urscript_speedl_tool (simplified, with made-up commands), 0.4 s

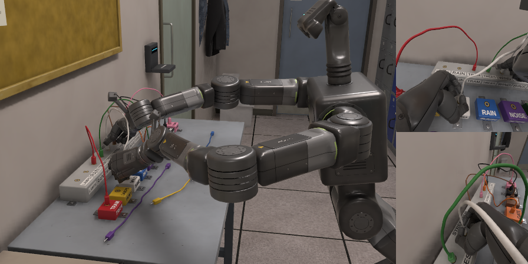R -307 485 1298, -67 74 -1, -1 0 100, 0, tips 19 37 105, 19 55 106, 7 44 74, -10 41 65, -21 39 59. L -211 504 1120, -12 74 66, 98 1 18, 0, tips 19 -36 105, 19 -55 107, 7 -44 74, -10 -40 66, -22 -39 59. Base. Camera 1376, 0 32 95, 100 -1 0

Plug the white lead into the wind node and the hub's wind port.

right: speedl(in_tool([-0.020, 0.000, 0.016, 0.00, 0.01, 0.00]), a=5)
right: rq_move(254)
right: set_thumb([0.001, 0.012, -0.007])
right: set_index([0.003, -0.009, -0.004])
right: set_middle([0.000, 0.000, -0.009])
right: set_ring([0.000, 0.000, -0.007])
right: set_little([0.003, -0.001, -0.007])
left: speedl(in_tool([-0.017, -0.002, 0.016, 0.00, 0.00, 0.00]), a=5)
left: rq_move(255)
left: set_thumb([0.001, -0.008, -0.003])
left: set_index([0.001, 0.008, -0.003])
left: set_middle([0.000, 0.000, -0.009])
left: set_ring([0.000, 0.000, -0.007])
left: set_little([0.000, -0.002, -0.003])
set_base([0.000, 0.000, 0.000])
